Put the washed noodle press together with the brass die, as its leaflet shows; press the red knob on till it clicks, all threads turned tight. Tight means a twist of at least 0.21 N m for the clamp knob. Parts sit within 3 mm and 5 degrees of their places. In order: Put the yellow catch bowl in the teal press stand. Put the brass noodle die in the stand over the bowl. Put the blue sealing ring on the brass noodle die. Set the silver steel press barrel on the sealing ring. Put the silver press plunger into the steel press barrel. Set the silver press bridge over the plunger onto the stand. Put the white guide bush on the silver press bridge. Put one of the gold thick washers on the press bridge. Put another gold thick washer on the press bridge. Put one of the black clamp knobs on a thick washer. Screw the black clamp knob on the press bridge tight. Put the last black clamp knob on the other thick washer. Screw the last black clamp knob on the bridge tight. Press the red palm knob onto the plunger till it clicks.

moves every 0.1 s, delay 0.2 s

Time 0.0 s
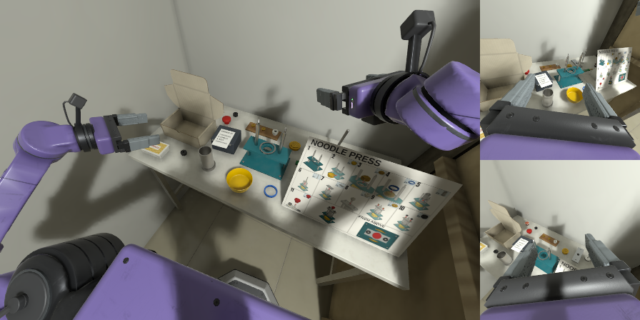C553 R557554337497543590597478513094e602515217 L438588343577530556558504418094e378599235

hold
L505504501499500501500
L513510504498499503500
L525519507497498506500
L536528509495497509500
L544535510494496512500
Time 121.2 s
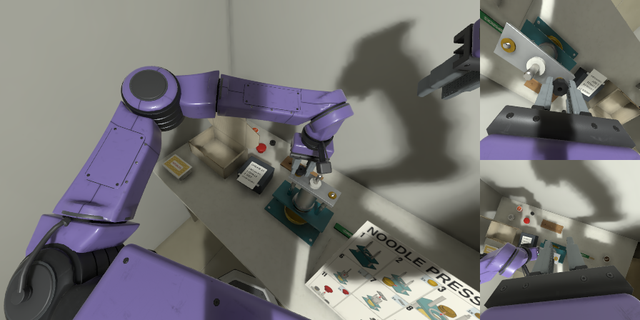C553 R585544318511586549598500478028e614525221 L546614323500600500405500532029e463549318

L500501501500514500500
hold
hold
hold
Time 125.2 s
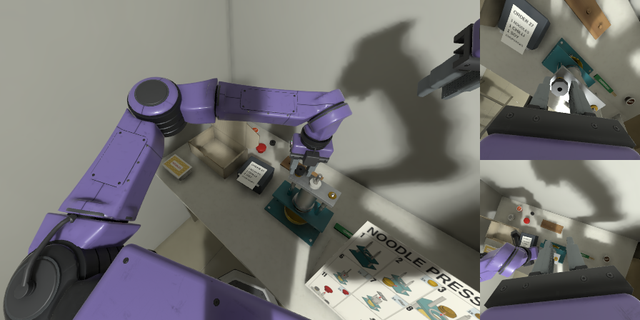C553 R585544318511587549598500478028e614525221 L546614323501600500600499492038e462555320

L500500500500430500500
L499500500500430500500e500512503
L500500500500433500500
L500500500499441500500
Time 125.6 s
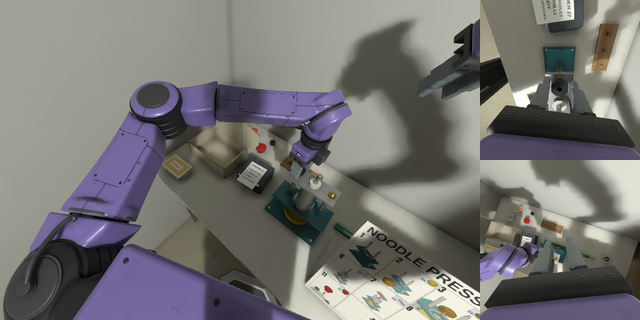C553 R585544318511587549598500478028e614525221 L546614323501600500573499568038e462557321

L500500500499454500500
L500500500500472500500
hold
hold
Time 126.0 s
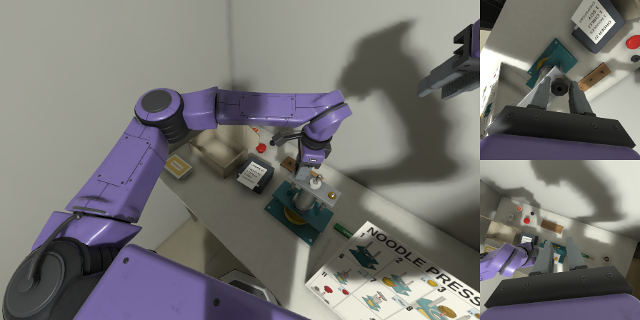C553 R585544318511587549598500478028e614525221 L546614323501600500509500600038e462561321

L500500499500500500462
hold
L500500500
hold
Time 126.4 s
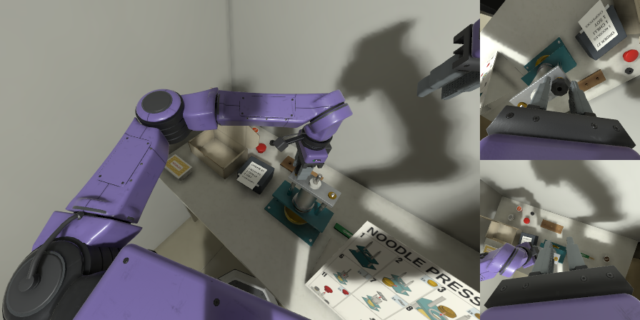C553 R585544318511587549598500478028e614525221 L546614323500600501498499600038e462561322

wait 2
L500500500500513500500
L500500500500528500500
L500500500500547500500
L500500500500559500500
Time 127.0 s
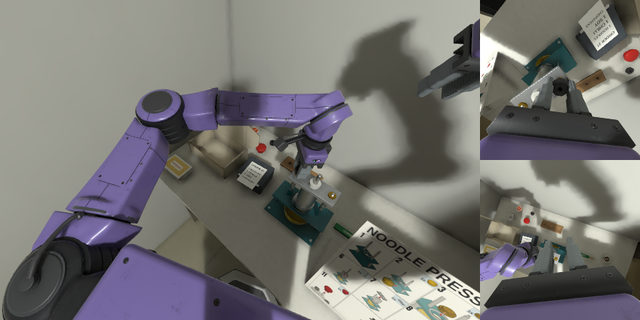C553 R585544318511587549598500478028e614525221 L546614323500600500498500600029e462561322

L500500501500566500500
L500500501500568500500
L500500501500569500500
L500500501501569500500
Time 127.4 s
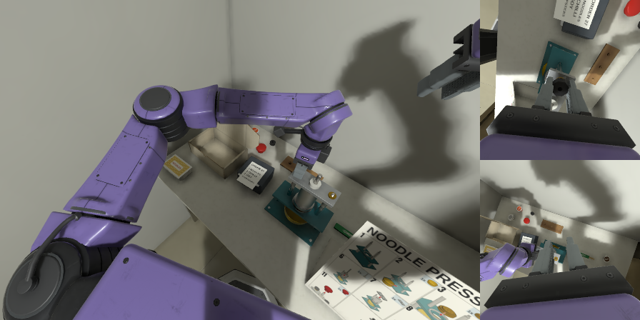C553 R585544318511587549598500478028e614525221 L546614323501600500560500580029e462559321

L500500501501570500500
L500500501500569500500
L500500501500569500500
L500500501501569500500
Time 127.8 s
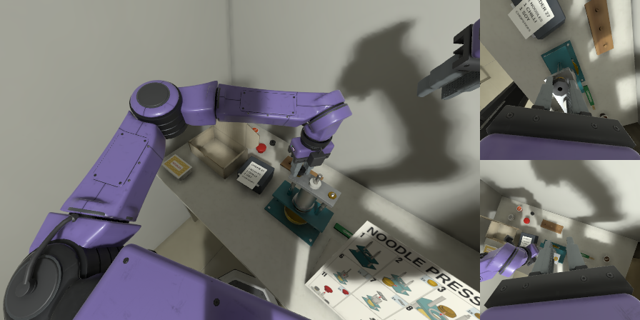C553 R585544318511586549598500478028e614525221 L546614323501600500600499509029e462556320

L500500501501570500500
L500500501500570500500
L500500501500569500500
L500500501500569499500
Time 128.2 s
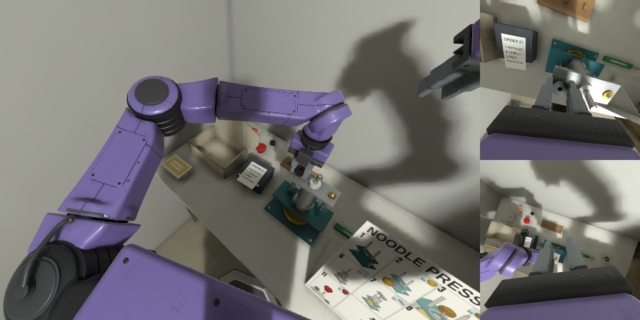C553 R585544318511586549598500478028e614525221 L546614323500600500581500441029e462554320

L500500501500569499500
L500500500500569499500
L500500500500569499500
L500500500500570499500
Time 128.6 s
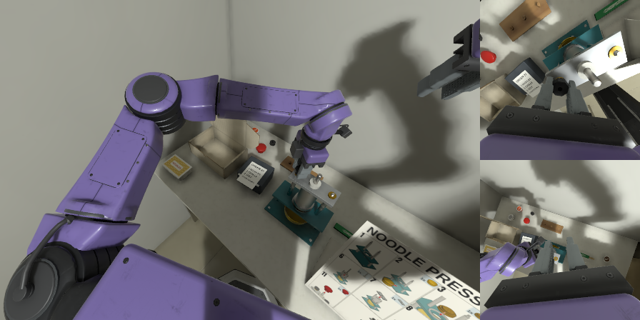C553 R585544318511586549598500478028e614525221 L546614323500600500500500400029e463552319

L500500500500570500500
L500500500500570500500
L500500500500569500500
L500500500500569500500
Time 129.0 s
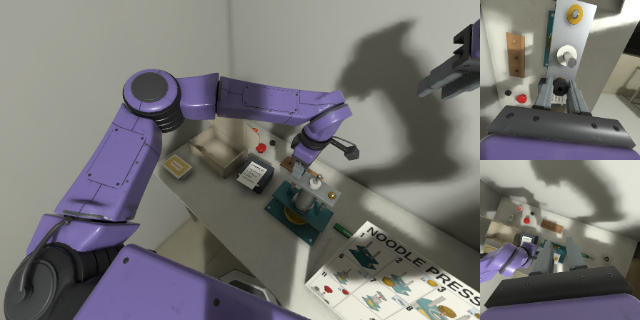C553 R585544318511587549598500478028e614525221 L546614323500600500426500433029e463550318

L500500500500569500500
L500500500500568500500
L500500500500560500500
L500500500500548500500
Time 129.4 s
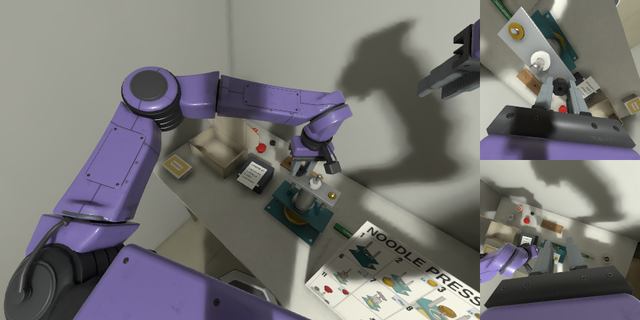C553 R585544318511587549598500478028e614525221 L546614323500600500400500509029e463549318

L500500500500530500500
hold
hold
hold
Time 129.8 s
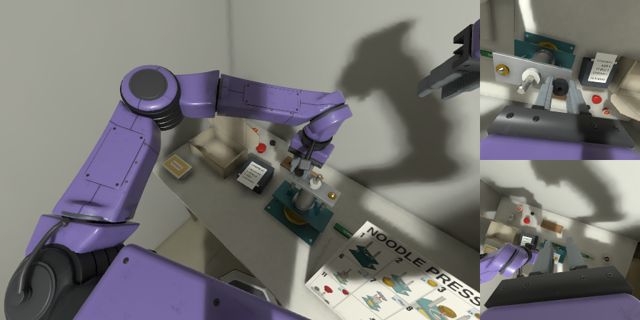C553 R585544318511587549598500478028e614525221 L546615323500600500424500565029e463548317

hold
L500500500500500500510
L500500500500500500509
hold
hold
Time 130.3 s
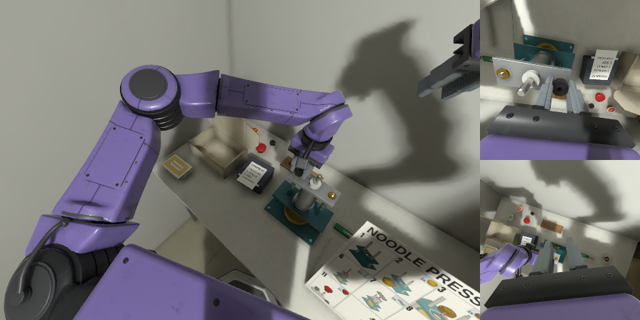C553 R585544318511587549598500478028e614525221 L546615323500600500427500568029e463548317

L500500500500493500500
L500500500500480500500
L500500500500463500500
L500500500500447500500
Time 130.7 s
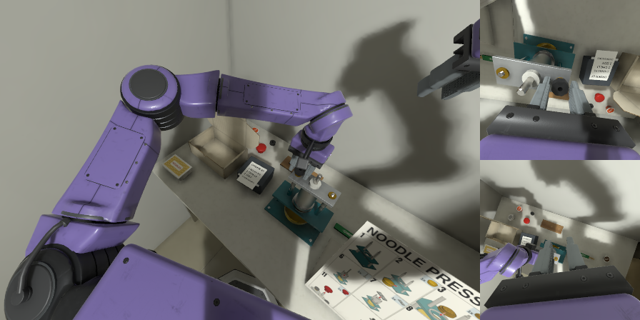C553 R585544318511587549598500478028e614525221 L546615323500600500424500565038e463548317

L499500500500437500500
L499499500500432500500
L499499500500431500500
L500500500500430499500
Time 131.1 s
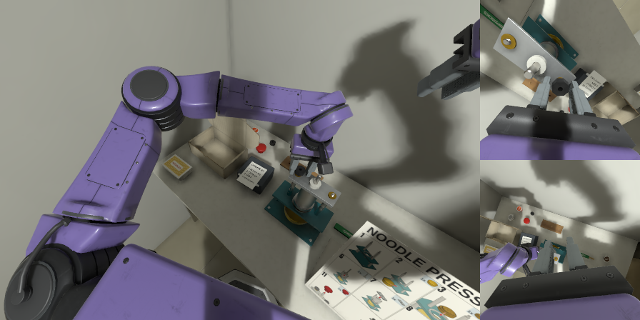C553 R585544318511587549598500478028e614525221 L546615323500600500400500508038e463549318

L500500500500430499500
L500500500500430500500
L500500500500431500500
L500500500500431500500
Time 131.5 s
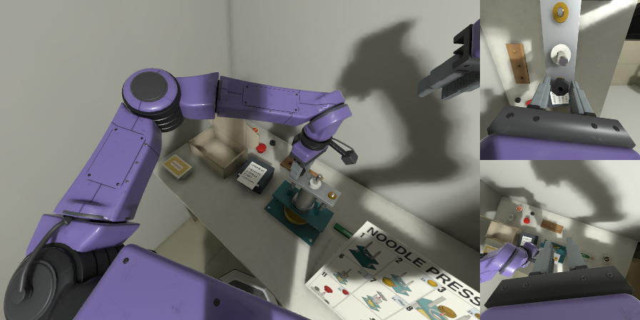C553 R585544318511587549598500478028e614525221 L546614323500600500427500431038e463550318

L500500499500431500500
L500500499500430500500
L500500500500430500500
L500500500500431500500
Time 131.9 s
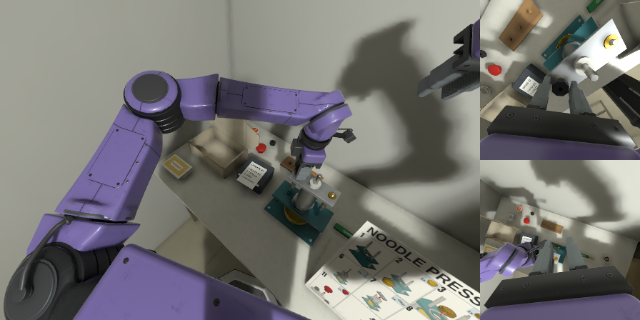C553 R585544318511587549598500478028e614525221 L546614323500600500491500400038e463551319

L500500500500431500500
L500500500500431500500e498509503
L500500500500430500500
L500500500500430500500
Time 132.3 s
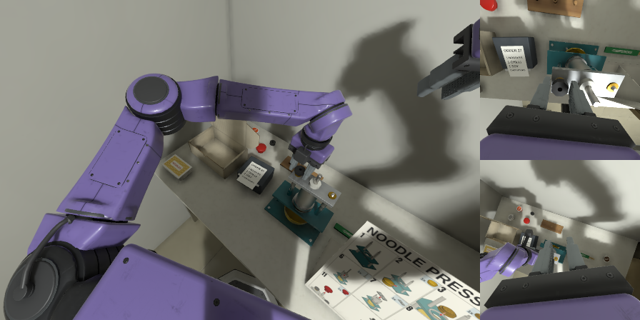C553 R585544318511587549598500478028e614525221 L546614323500600500568500427038e462553319

L500500500500431500500
L499500500500431500500
L500500500500431500500
L500500500500430500500
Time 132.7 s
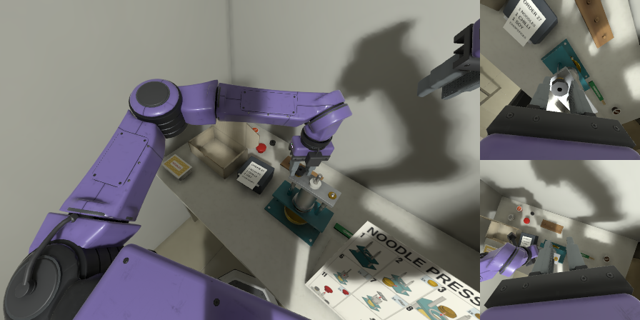C553 R585544318511587549598500478028e614525221 L546615323501600500599499512038e462556320

L500500500500430500500
L500500500500431500500
L500500500500436500500
L500500499500445500500
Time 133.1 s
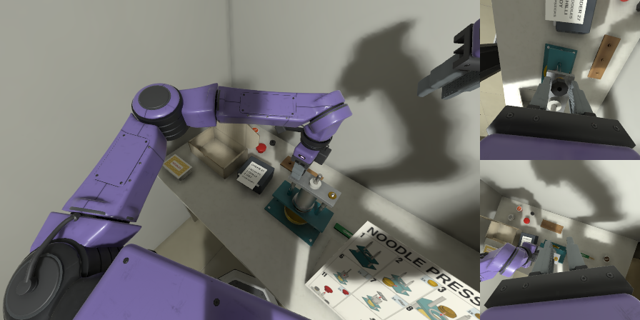C553 R585544318511587549598500478028e614525221 L546614323501600501557499582038e462558321

L500499500500461500500
L499500500500479500500
L500500500500492500500
hold
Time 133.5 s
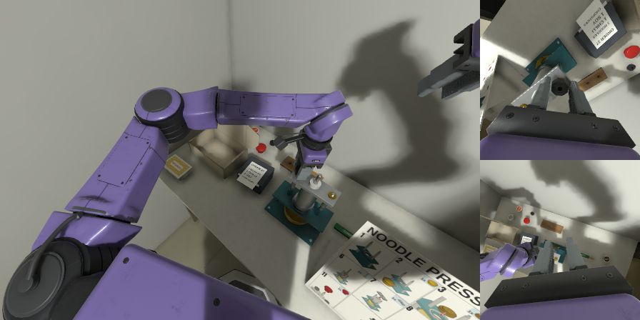C553 R585544318511587549598500478028e614525221 L546614323500600501500499600038e462560321

L500500499500500500462
hold
hold
hold
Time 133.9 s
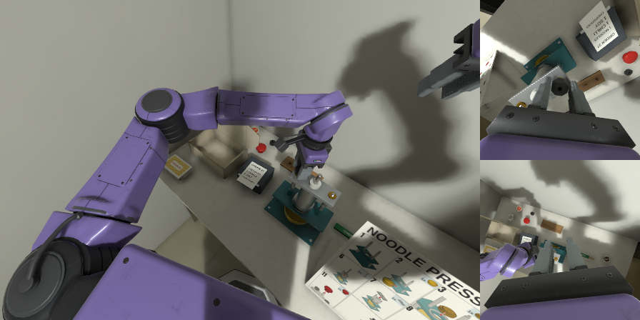C553 R585544318511587549598500478028e614525221 L546614323500600501496499600029e462561321

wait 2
L500500500500513500500
L500500500500527500500
L500500500500544500500
L500500500500555500500
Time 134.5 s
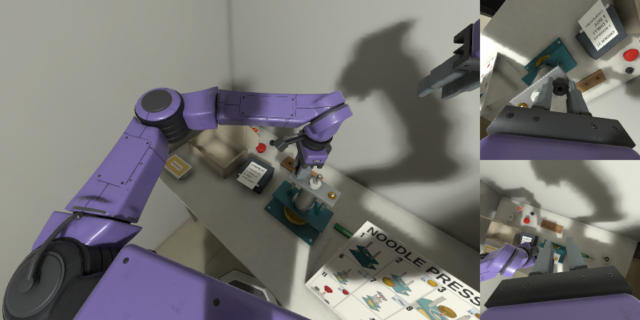C553 R585544318511587549598500478028e614525221 L546614323500600501499499600029e462561321

L500500501500561500500
L500500501500564500500
L500500501500564500500
L500500501500565500500
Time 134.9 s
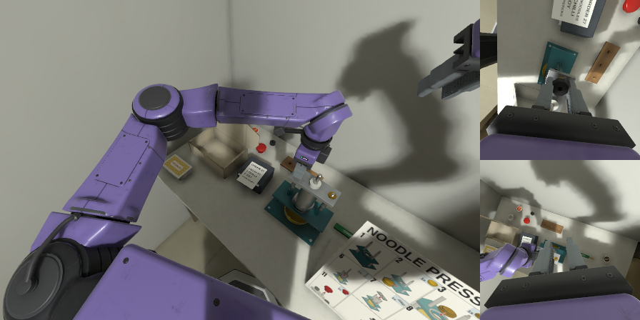C553 R585544318511587549598500478028e614525221 L546614323501600500555499583029e462558321

L500500501500565500500
L500500501500565500500
L500500501500565500500
L500500501500565500500
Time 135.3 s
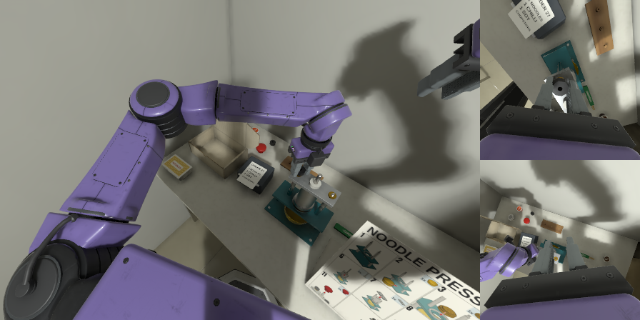C553 R585544318511586549598500478028e614525221 L546614323501600500598499521029e462556320

L500500501501565500500
L500500501501564500500
L500500501500564500500
L500500501500564500500
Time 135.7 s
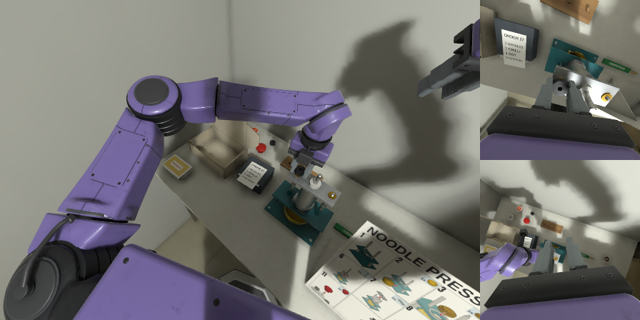C553 R585544318511586549598500478028e614525221 L546615323500600500578500438029e462554320

L500500501500565500500
L501500501500565499500
L501500501500565499500
L501500500500565499500
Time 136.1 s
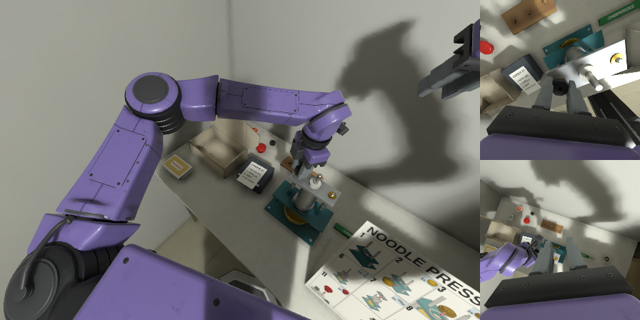C553 R585544318511586549598500478028e614525221 L546615323500600500513500401029e463552319

L501500500500565499500
L500500500500565499500
L500500500500565499500
L500500500500565500500
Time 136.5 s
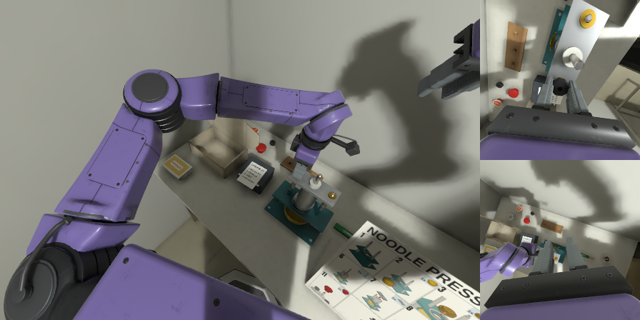C553 R585544318511587549598500478028e614525221 L546615323500600500439500421029e463550318

L500500500500565500500
L500500500500565500500
L500500500500565500500
L500500500500563500500
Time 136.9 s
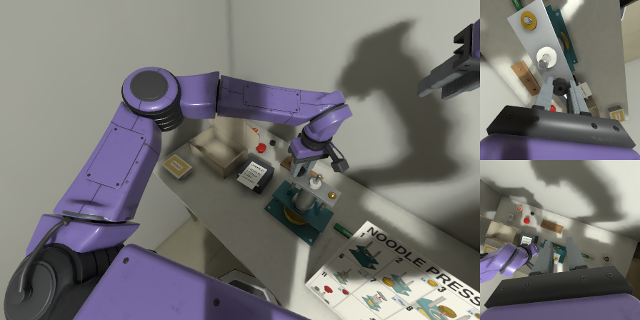C553 R585544318511587549598500478028e614525221 L546615323500600500401500486029e463549318

L500500500500555500500
L500500500500545500500
L500500500500528500500
hold
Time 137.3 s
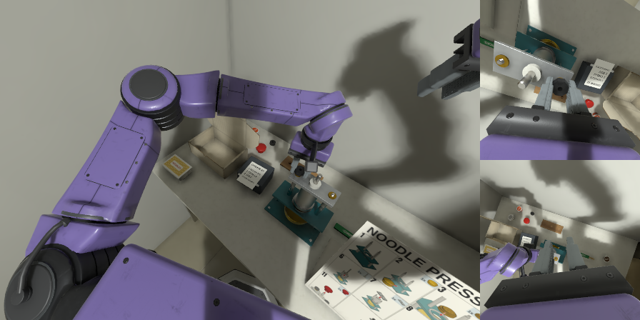C553 R585544318511587549598500478028e614525221 L546615323500600500417500555029e463548317

hold
hold
hold
L500500500500500500510
L500500500500500500509
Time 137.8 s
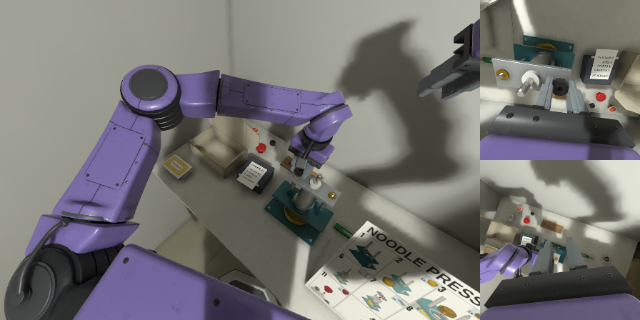C553 R585544318511587549598500478028e614525221 L546615323500600500428500569029e463548317

hold
hold
L500500500500493500500
L500500500500480500500
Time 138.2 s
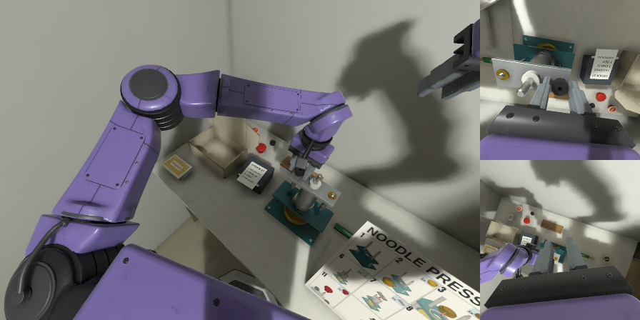C553 R585544318511587549598500478028e614525221 L546615323500600500428500569038e463548317

L500500500500463500500
L499500500500447500500
L499500500500437500500
L499500500500432500500
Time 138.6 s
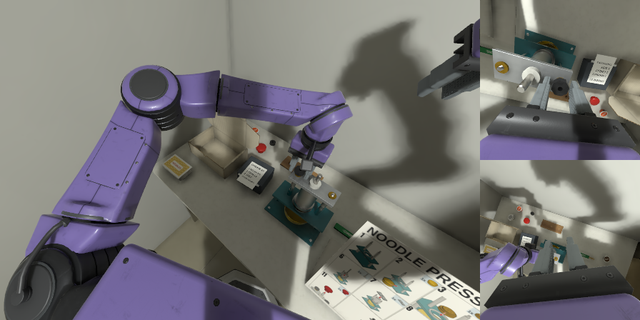C553 R585544318511587549598500478028e614525221 L546615323500600500419500559038e463548317

L500500500500431500500
L500500500500431499500
L500500499500431499500
L500500499500431500500
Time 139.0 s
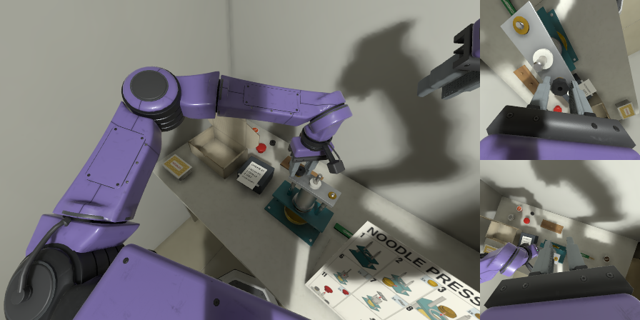C553 R585544318511587549598500478028e614525221 L546615323500600500402500479038e463549318

L500499500500430500500
L500499500500430500500
L500500500500430500500
L500500500500431500500
